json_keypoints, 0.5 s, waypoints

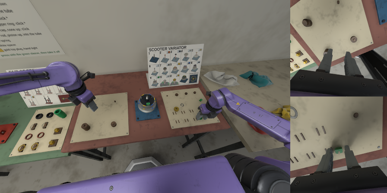R 345 -402 26, 0 0 -100, -12 -99 0, 33. L 425 215 176, 0 0 -100, -62 -78 0, 34. Base. Head -9 53. Camera 124 -11 604, 60 -9 -80, -15 -99 0
{"right": {"points": [345.3, -402.1, 146.3, 348.0, -375.5, 26.3, 341.7, -428.6, 26.3]}, "left": {"points": [424.9, 215.4, 296.1, 408.1, 194.0, 176.2, 442.0, 236.5, 176.1]}, "base": [0.0, 0.0, 0.000], "head": [-0.150, 0.919]}

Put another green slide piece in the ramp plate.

{"right": {"points": [345.0, -402.1, 140.3, 346.0, -391.9, 20.3, 343.8, -412.2, 20.3]}, "left": {"points": [424.2, 215.3, 296.7, 407.3, 194.4, 176.6, 441.2, 237.0, 176.7]}, "base": [0.0, 0.0, -0.001], "head": [-0.145, 0.917]}
